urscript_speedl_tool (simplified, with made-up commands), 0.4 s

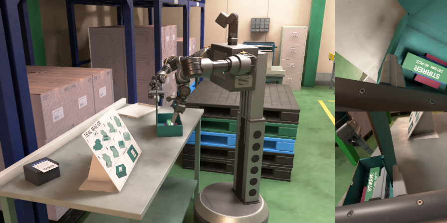R -80 561 2031, 7 31 -95, -100 -4 -8, 8. L 26 629 1832, -33 94 -1, -24 -8 97, 0. Base. Camera 1589, 0 30 95, 100 1 0

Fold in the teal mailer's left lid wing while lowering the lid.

right: speedl(in_tool([0.000, 0.000, 0.000, 0.00, 0.00, 0.00]), a=5)
right: rq_move(254)
left: speedl(in_tool([0.039, -0.043, -0.013, -0.25, -0.59, -0.35]), a=5)
left: rq_move(254)
set_base([0.000, 0.000, 0.000])
